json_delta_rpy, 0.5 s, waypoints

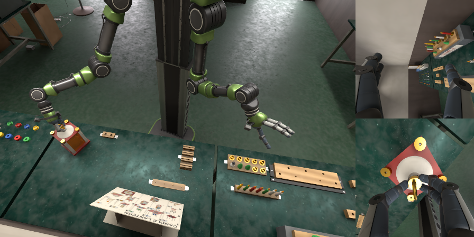R 564 -460 218, -1 0 -100, -66 -75 1, 19, tips 0 -20 145, 12 17 146, -12 16 146. L 339 663 513, 49 86 -14, -8 -12 -99, 126, tips 0 75 145, 12 -74 147, -12 -74 147. Base. Camera 852 406 1176, -54 -21 -81, -39 92 3

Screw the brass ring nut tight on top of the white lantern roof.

{"right": {"position": {"x": 0.5, "y": 0.3, "z": 0.2}, "rotation": {"roll": -0.1, "pitch": -0.7, "yaw": -8.8}, "grip": 0.04, "thumb": {"thumb_x": 0.0, "thumb_y": 6.3, "thumb_z": -2.1}, "index": {"index_x": 0.0, "index_y": -4.8, "index_z": -1.9}, "middle": {"middle_x": 0.0, "middle_y": -7.0, "middle_z": -2.0}}, "left": {"position": {"x": 0.2, "y": 0.1, "z": -0.1}, "rotation": {"roll": -0.1, "pitch": -0.1, "yaw": 0.0}}, "base": {"forward": 0.0, "left": 0.1, "turn_left": 0.0}}
